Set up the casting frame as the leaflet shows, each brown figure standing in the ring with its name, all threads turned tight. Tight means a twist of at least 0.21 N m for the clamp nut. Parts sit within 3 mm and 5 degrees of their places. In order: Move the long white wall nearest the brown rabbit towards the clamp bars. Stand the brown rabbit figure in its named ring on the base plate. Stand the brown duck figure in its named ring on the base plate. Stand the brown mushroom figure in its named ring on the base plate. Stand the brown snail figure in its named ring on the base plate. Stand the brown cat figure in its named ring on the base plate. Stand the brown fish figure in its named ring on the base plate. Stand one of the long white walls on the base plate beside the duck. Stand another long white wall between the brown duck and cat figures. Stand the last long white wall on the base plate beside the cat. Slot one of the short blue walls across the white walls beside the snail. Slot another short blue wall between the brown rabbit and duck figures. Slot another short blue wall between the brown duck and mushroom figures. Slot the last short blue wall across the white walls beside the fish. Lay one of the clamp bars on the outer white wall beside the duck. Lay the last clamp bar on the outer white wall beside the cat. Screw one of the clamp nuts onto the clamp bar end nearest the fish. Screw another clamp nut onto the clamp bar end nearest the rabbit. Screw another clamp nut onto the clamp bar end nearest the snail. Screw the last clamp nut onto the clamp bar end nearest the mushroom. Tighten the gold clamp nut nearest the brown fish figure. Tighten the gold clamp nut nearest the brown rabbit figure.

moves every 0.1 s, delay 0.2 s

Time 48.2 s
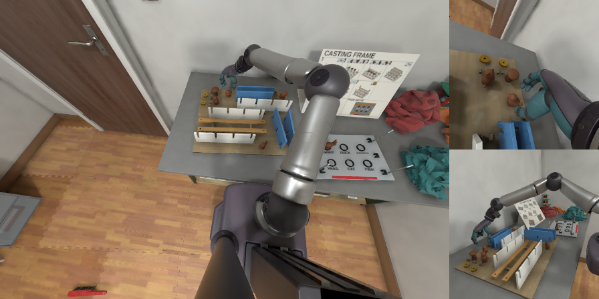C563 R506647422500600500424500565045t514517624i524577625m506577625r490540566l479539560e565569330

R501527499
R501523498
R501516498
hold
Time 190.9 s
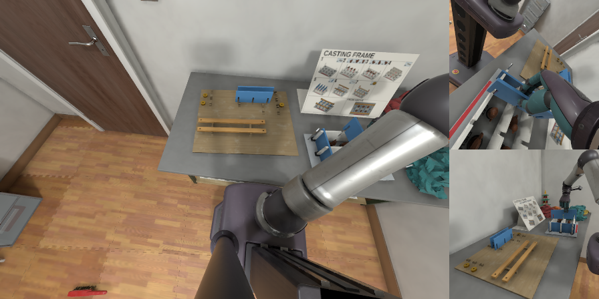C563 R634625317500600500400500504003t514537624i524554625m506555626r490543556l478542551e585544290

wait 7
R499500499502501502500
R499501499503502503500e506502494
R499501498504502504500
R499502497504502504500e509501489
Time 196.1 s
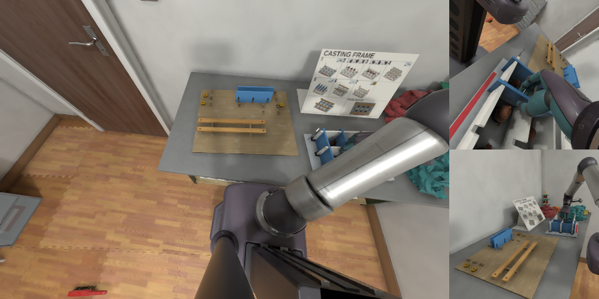C563 R633647317496600505400495506018t515530624i524563625m506563626r490540563l478540557e594551289

R487459512500506500500
R478469523500511500500l501499501
R465482538500517500500e472483503
R455491551500523499500m500499500
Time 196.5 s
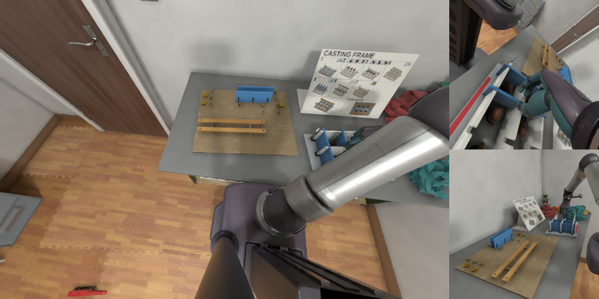C563 R632637318496600505400496509018t515530624i524563625m506563626r490540566l478540559e590547288

R446496560499527499500t500505499i500498500m500497499l500500499
R442498565499530500500t500502500m500499500l500500499
R439498568499531500500t501506499i500497500m500497499r500500499
R439498568500532500500t500498500i500501500m501500500r499500500
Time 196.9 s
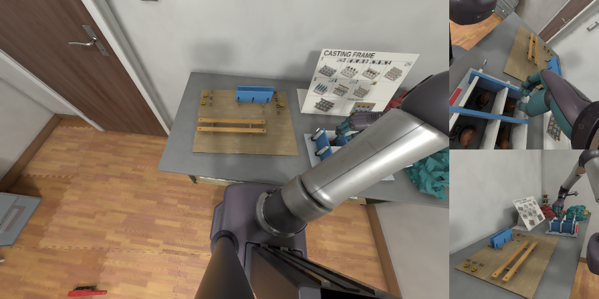C563 R620632332498600505405497530017t515531624i524563625m506562625r490540566l479539560e580541289

R439498569500532500500t500505499i499497499m500497499r500500499
R439499568500532500500t500498501i500500501m500501500r500500501l500500501
R439499569500532500500t500499501i500500501
R439499569500532500500
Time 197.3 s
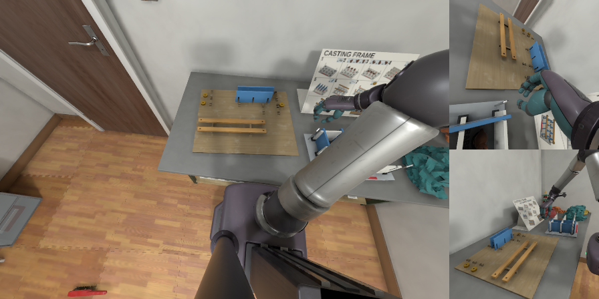C563 R602632354500600504420498560012t515533624i524561625m506560625r490540565l479539559e569536290

R439498569500532500500e465497514
R439499569500531500500i500500499
R439498570500531500500
R439499570500531500500
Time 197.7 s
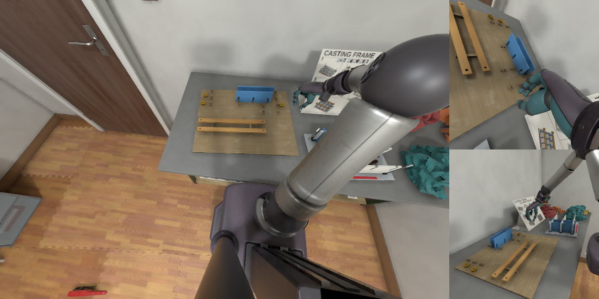C563 R584632376501600502445499583014t515533624i524561626m506561625r490540566l479539560e559534293

R440499569500531500500
R441499567501530500500
R448505560501527500500
R456512550501523500500
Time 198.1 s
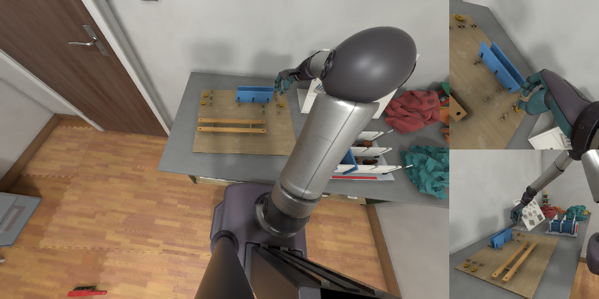C563 R566632398500600500476500597014t515533625i524561625m506561625r490540566l479539560e547537301

R470516535501516500500
R482516521501510500500
R492511510
hold
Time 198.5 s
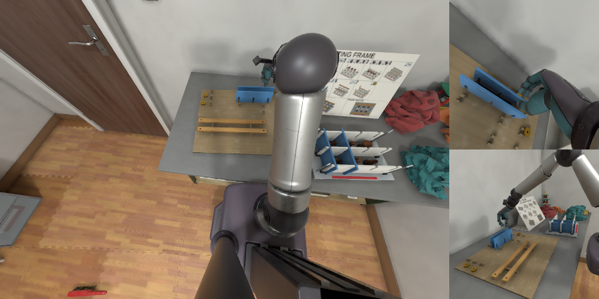C563 R551635415500600499502501600014t515533625i524561625m506561625r490540566l479539560e532544312

hold
hold
hold
hold
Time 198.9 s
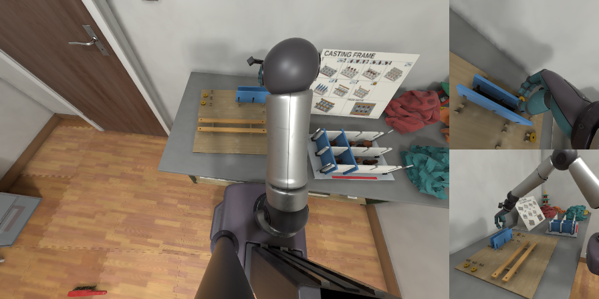C563 R549638418500600500506500600014t515533625i524561625m506561625r490540566l479539560e529546314

hold
R502499499
hold
R502499499
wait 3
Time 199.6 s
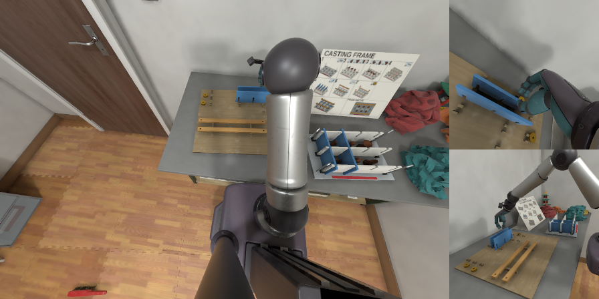C563 R549638418500600500506500600014t515533625i524561625m506561625r490540566l479539560e529546315

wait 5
R501503499
R501507498
R501515498500499499500e499506506
R501521498e500508508
R501521499
R501517499
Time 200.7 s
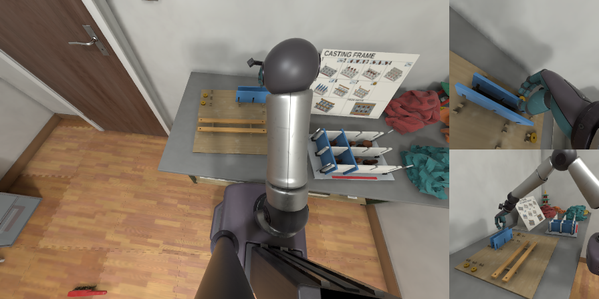C563 R550640418500600500506500600014t515533625i524561625m506561625r490540566l479539560e529547315

hold
hold
hold
Rt500505500i500496500m500496500
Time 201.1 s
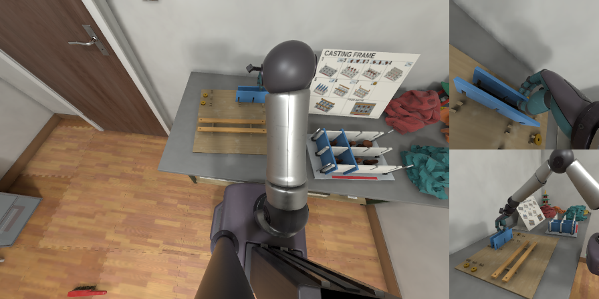C563 R550646418501600500505500600014t515533625i524561625m506561625r490540566l479539560e530549317

hold
Rt500506500m500496500
Rt500505500i500496500m500496500
Rt500500499i500496500m500501500
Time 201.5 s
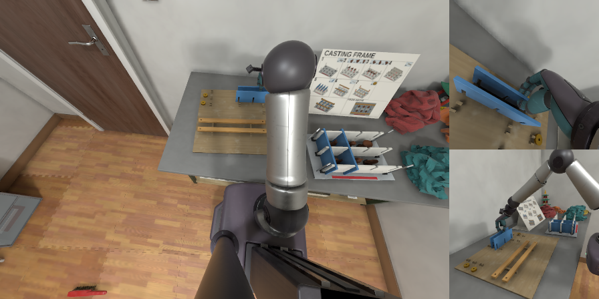C563 R550646418501600500505500600008t515536625i524559625m506558625r490540566l479539560e530549317

Rt500505498i500499499m500498499r500500499l500500499
Rt501513495i499496498m500495497r500500497l501500498
Rt502520493i498494497m500492496l501500497
Rt502519493i498492497r500500497
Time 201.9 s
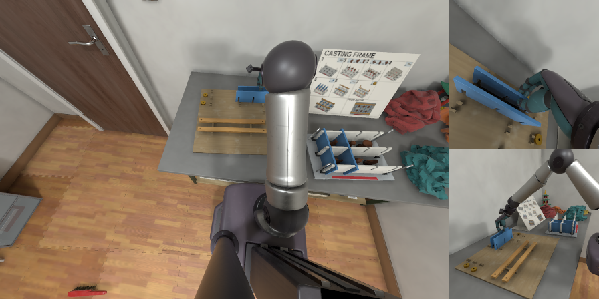C563 R550646418501600500505500600006t515536625i524557626m506558625r490540566l478539560e530549317

Rm499492496r500500497l501500497
Rt502517493r500500497
Rr500500497l501500498
Rr500500497l500500498
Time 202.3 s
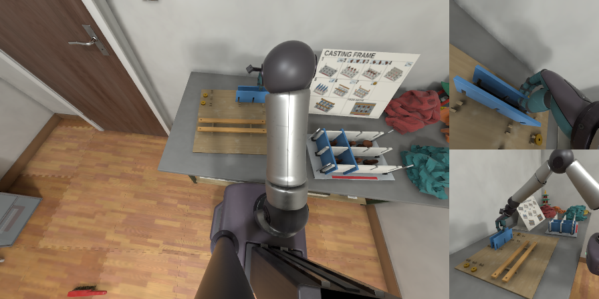C563 R550646418501600500505500600003t515539624i523557625m507557625r490540562l479539557e530549317

hold
Rt502516494r500501497l500500498
hold
hold
R501493499r499501499l500501499
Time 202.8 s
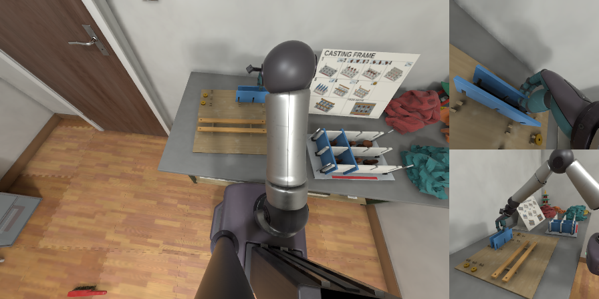C563 R550646418501600500505500600003t515539624i523557625m506557625r491540558l479539553e530549317

R501485499
R501468498
R502452497500501500500r500501499l500501499
R508439492500503501500
R516434484500507501500
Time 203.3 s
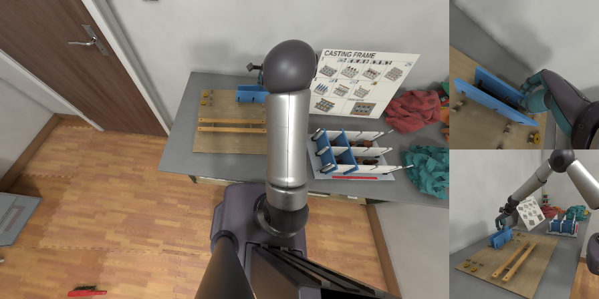C563 R550643418501600500505500600003t515539624i523557625m506557624r490541557l479540552e529548316

R530441471500512500500
R543453459500517500500
R554470449500522500500e495479464
R562484442500525500500e495482467
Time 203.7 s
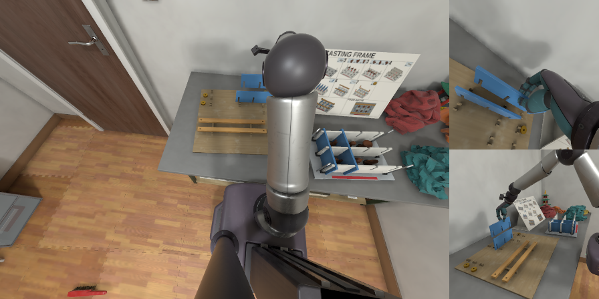C563 R554624414501600500511500599003t515539624i523557625m506557624r490542556l478541551e527541307

R565494438500527500500
R566498436500528500500
R567499436499528500500
R567500436499528500500
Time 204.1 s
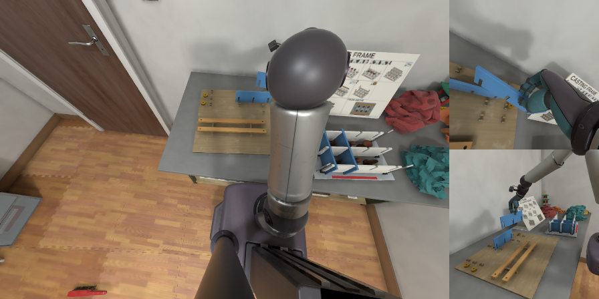C563 R571617397501600501536499593003t515539624i523557625m506557624r490542556l478541551e526535296

R567500436499528500500
R567501436499528500500
R567500436500528500500e500499498
R567500436500528500500
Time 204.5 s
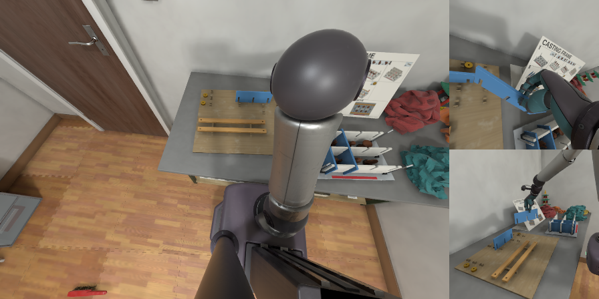C563 R591617377500600500562500578003t515539624i523557625m506557624r490542556l478541551e526532289

R567500435500528500500
R567500435499528500500
R567500435499528500500
R567499436499528500500
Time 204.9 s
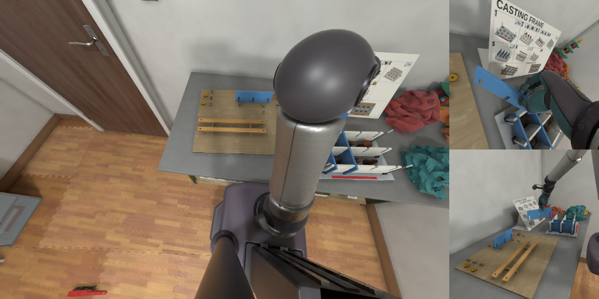C563 R612617358500600500583500556003t515539624i523557625m506557624r490542556l478541551e527531289

R567499436500528499500
R565499437500527499500
R561500440500526500500t501516494i499491497r500501500l500501500
R555501446500523500500
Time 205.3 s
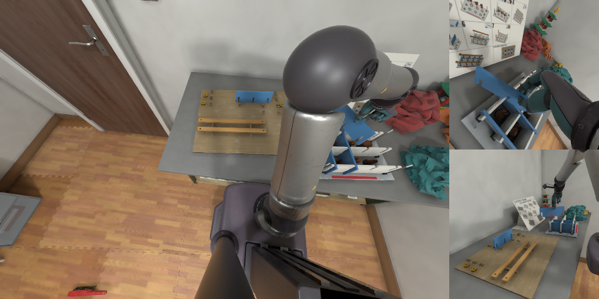C563 R633617337499600500596501529003t515539624i523557625m506557624r490542556l478541551e531533295

R543507457500518500500e527515526
R530514470500513500500e522514522
R517518482e515511516
R509517491499504499500e510507510
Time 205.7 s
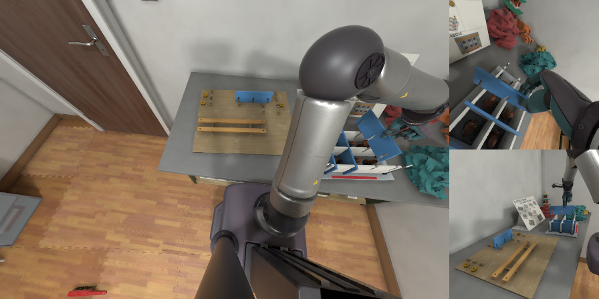C563 R650618320499600500600501503003t515539624i524557625m506557624r490543556l478542551e541537303

R503511495e505504505
Re502502503
hold
hold
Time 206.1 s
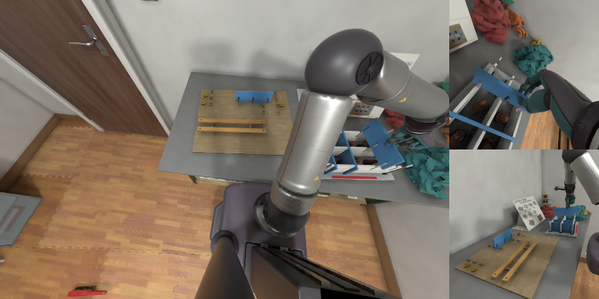C563 R655623316499600499600501496003t515539624i524557625m506557624r490543556l478542551e545540307

hold
R500500499501500500500
hold
hold
hold
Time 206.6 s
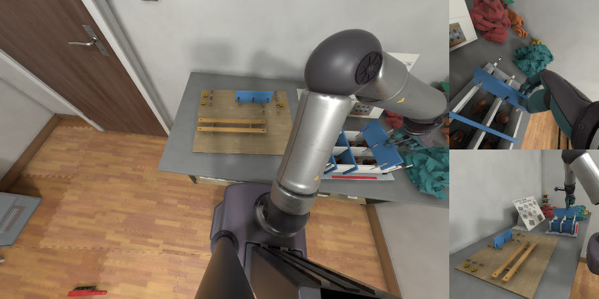C563 R655624315500600499600500496003t515539624i524557625m506557624r490543556l478542551e545540307

hold
hold
hold
R499499499
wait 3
R499499499501500499500
R498500499503500499500
R498500499504499498500
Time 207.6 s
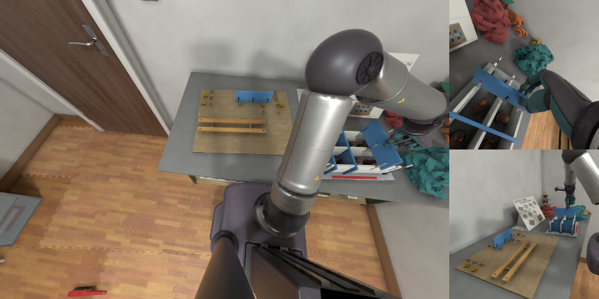C563 R655624316500600500600500496003t515539624i524557625m506557624r490543556l478542551e545540307

R498501499505499498500i498491496
R499505499
R499510499
R499517499
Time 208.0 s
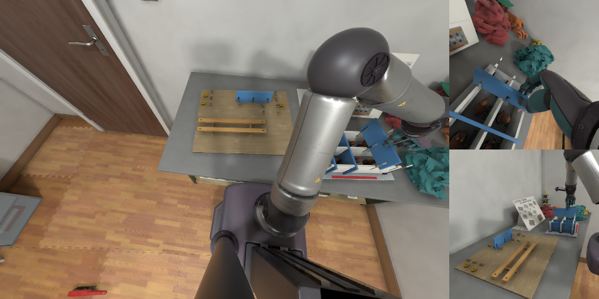C563 R654624316502600503600498497003t515539624i524557625m506557624r490543556l478542551e545538305

R500521499
R500523500
R500523499
R499520499
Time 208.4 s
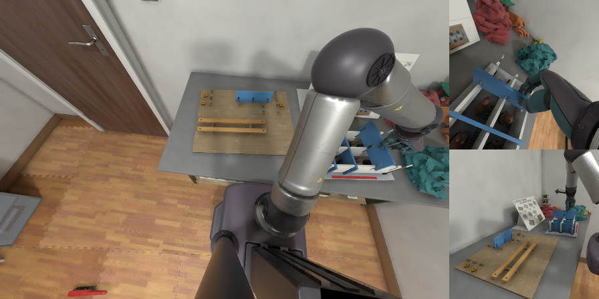C563 R654630316502600505600498497003t515539624i524557625m506557624r490543556l478542551e546538305

R499517498
R500513499
R500511499
hold
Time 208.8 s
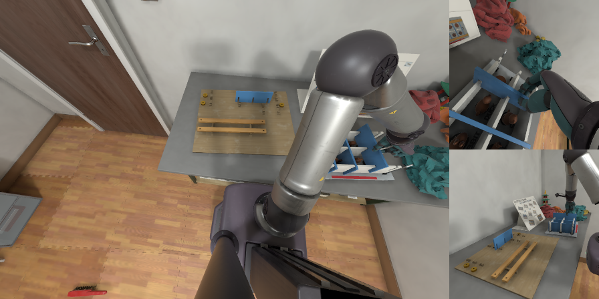C563 R654636316502600504600498497003t515539624i524557625m506557624r490543556l478542551e549540306

hold
hold
hold
hold
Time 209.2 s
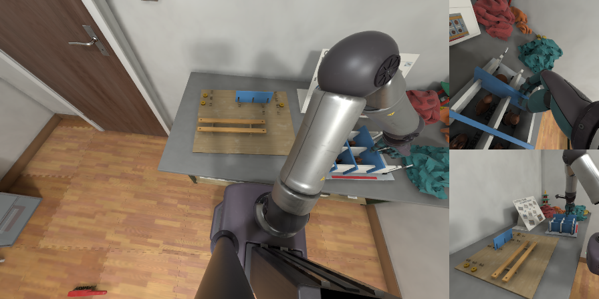C563 R654639316502600504600498497003t515539624i524557625m506557624r490543556l478542551e551540306

R499501499
R499504499
R499508499
R500512499500500501500
R500514499
R500515499
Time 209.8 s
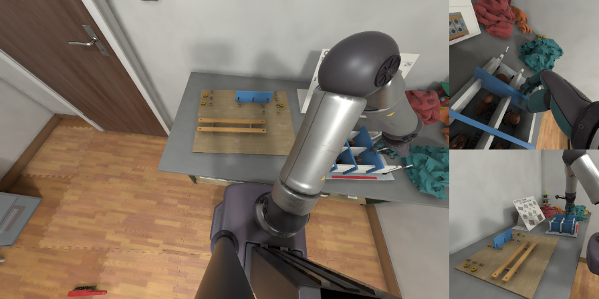C563 R654640316502600505600498497003t515539624i524557625m506557624r490543556l478542551e552540307

R499512499
R499509498
R499505499
hold
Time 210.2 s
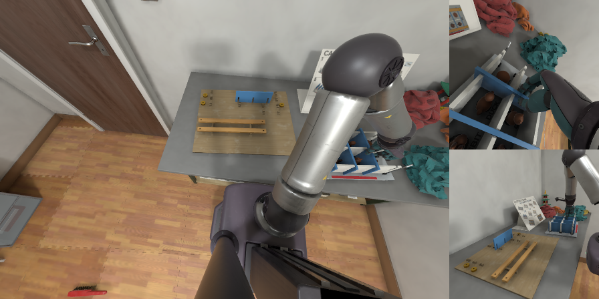C563 R654644316501600504600499497003t515539624i524557625m506557624r490543556l478542551e554541308

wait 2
Rt501508497i499495498m500496498
Rt500501500i500500501m500499500
Rt500498500i500502500m500502500
Rt500496500i500504500m500504500
Rt500493500i500506499m500506500r500499502l500499501
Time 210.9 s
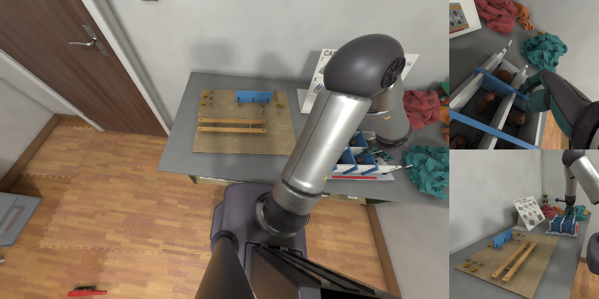C563 R654646316501600504600499497005t515538624i524558625m506558625r490543556l478542551e555542308

R500500499t500493500i500506500m500506500r500498504l500500503
Ri500502500m500502500r500499503l500499503
Rt500498500r500499506l501498506
Rr500499505
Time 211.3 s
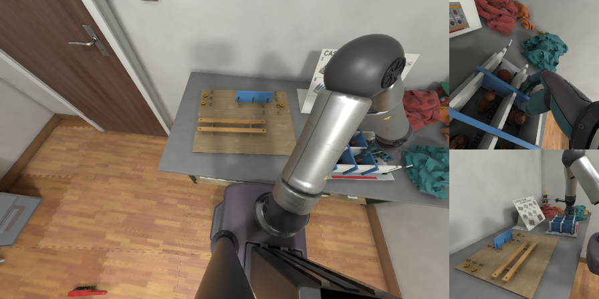C563 R654646316501600504600499497018t515531624i524564625m506564625r490541559l478541553e555542308

Rm500500501r500499505l500500503
R500496499l500500502
R500490499r500500502
R498481500
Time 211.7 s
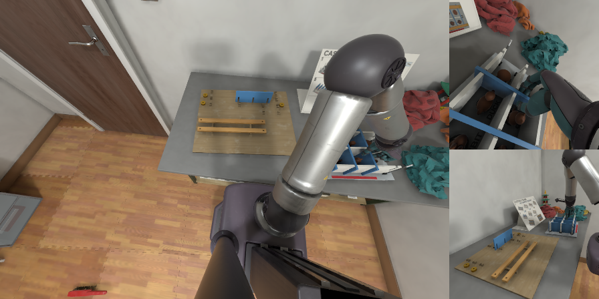C563 R654646316501600504600499497018t515530624i524563625m506563625r490540565l478540558e555542308

R495473502500499500500
R488473509500495500500
R477480518499491500500
R464490529499485500500
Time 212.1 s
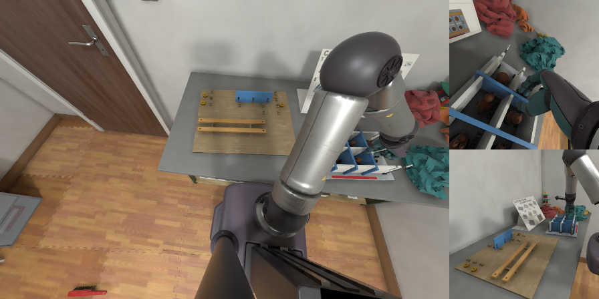C563 R653640316501600505600499497018t515530624i524563625m506564625r490540566l478539559e552541307

R451496540499480501500
R442498548499476501500t500499500i500501501m500501500
R436499553500474500500
R433500554500473500500i500501500
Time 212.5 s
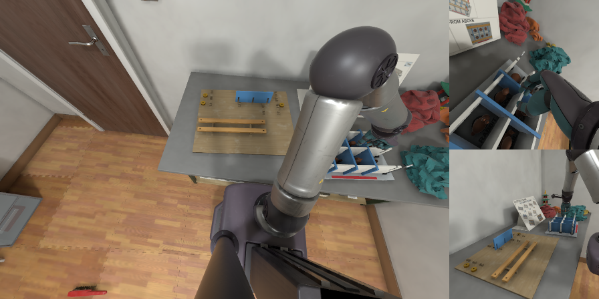C563 R642637326500600503599499514018t515530624i524563625m506564625r490540566l478539559e545537302

R432500555500473500500
R432500555499473500500
R432499555499473500500e483496489
R432499556499473500500e486498491
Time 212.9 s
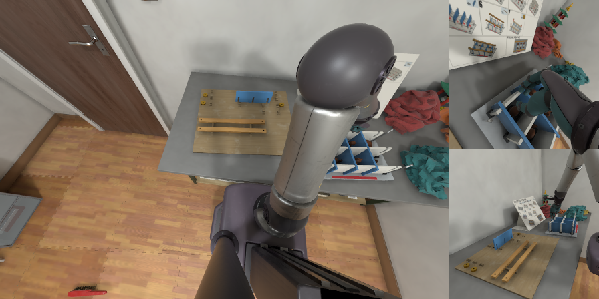C563 R622637344500600503591499541020t515529624i524564625m506565626r490540566l478539559e536533296

R432499556500473501500e490499494
R432499556500472501500
R432499555500472501500
R432499555500472500500
